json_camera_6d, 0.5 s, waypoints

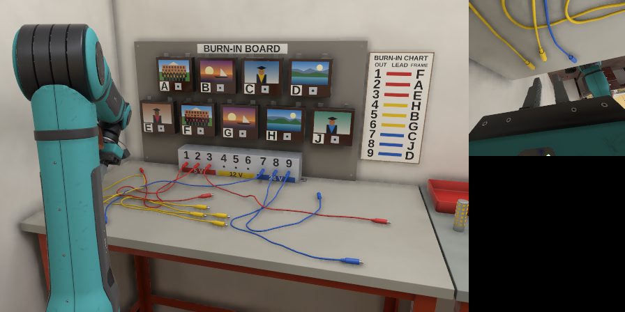R -392 81 1084, -18 91 -36, 95 8 -29, 24. Camera 1277, -1 -95 -30
{"arm": {"position": [-0.392, 0.081, 1.084], "rotation": [0.237, 0.399, 0.886, 0.954, 0.077, -0.290], "gripper": 0.024}}

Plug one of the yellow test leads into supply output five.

{"arm": {"position": [-0.391, 0.091, 1.087], "rotation": [0.235, 0.398, 0.887, 0.955, 0.075, -0.287], "gripper": 0.024}}
